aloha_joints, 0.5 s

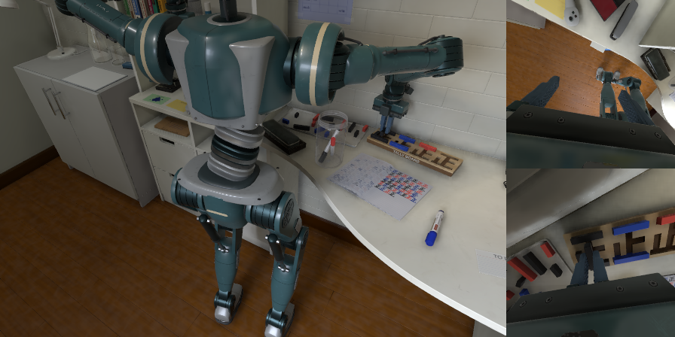R joints 85 55 -119 80 92 -57 49, 478 -385 57, 0 -1 -100, -40 -92 0, 10. L joints -1 112 14 128 -65 87 -140, 313 337 354, 0 0 -100, 0 -100 0, 110. Torso joints 418. Base. Camera -684 -364 756, 71 33 -63, 38 -92 -5
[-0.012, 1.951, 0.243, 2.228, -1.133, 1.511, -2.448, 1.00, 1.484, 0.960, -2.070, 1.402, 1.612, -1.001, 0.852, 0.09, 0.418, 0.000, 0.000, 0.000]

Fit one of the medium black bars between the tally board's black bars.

[-0.010, 1.952, 0.245, 2.227, -1.130, 1.514, -2.449, 1.00, 1.475, 0.933, -2.111, 1.370, 1.635, -0.956, 0.843, 0.00, 0.416, 0.000, 0.000, 0.000]
